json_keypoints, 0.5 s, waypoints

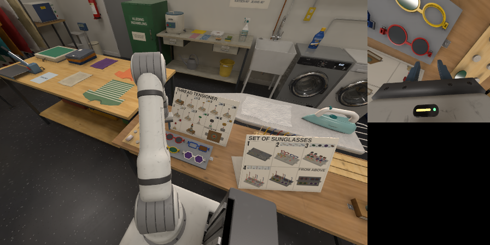R 297 -477 917, -1 0 -100, 86 51 0, 44. Base. Head -69 46. Camera -47 75 1634, 25 -65 -72, -93 -36 0
{"arm": {"points": [297.6, -477.0, 1037.0, 269.5, -492.7, 917.1, 324.6, -460.4, 916.9]}, "base": [0.0, 0.0, 0.000], "head": [-1.204, 0.803]}

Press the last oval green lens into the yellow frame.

{"arm": {"points": [427.8, -491.7, 1029.7, 396.3, -492.3, 909.5, 460.1, -489.3, 909.8]}}
